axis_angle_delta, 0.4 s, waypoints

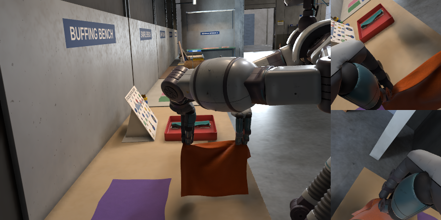R 340 357 223, 0 0 -100, -21 98 0, 0, tips 23 51 152, 30 70 154, 6 72 154. L 522 399 223, 1 0 -100, -21 98 0, 0, tips 21 -54 151, 29 -67 154, 6 -66 153. Base. Camera 272 1367 586, 31 -92 -24, -95 -31 -5

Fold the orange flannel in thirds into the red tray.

right position: 0.9 -1.8 2.9; thumb: 0.0 1.1 -0.4; index: 0.0 -0.8 -0.3; middle: 0.0 -0.5 -0.2
left position: 0.9 -1.7 2.9; rotation: 0.24 0.80 -0.55 0.1; thumb: 0.2 -1.0 -0.4; index: 0.0 0.8 -0.3; middle: 0.1 0.2 -0.2
base: 0.0 0.0 0.0
